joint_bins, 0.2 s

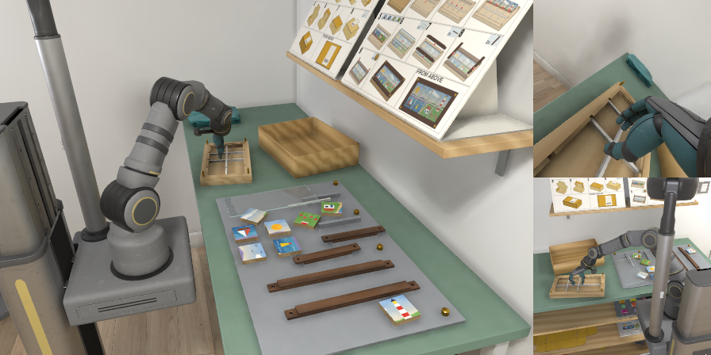R joints -38 33 22 89 16 25 -43, 321 484 52, 2 4 -100, 11 99 5, 32, tips 13 16 104, 18 61 105, 3 60 105. Torso joints 439. Base. Camera 184 -862 631, 19 87 -45, 97 -23 -3

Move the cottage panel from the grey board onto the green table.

133 96 109 155 130 124 159 199 128 119 128 128 137 128 128 138 128 128 128 128 128
